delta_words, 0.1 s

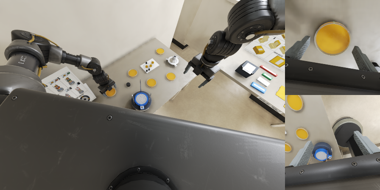R 272 433 284, 0 100 0, 58 0 -82, 98. L -270 718 346, 0 100 0, 64 0 77, 102. Base. Camera 751, 0 92 40, 100 0 0

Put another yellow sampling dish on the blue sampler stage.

R right 0 tipaway 0 L down 15 tipaway 0 B500500500
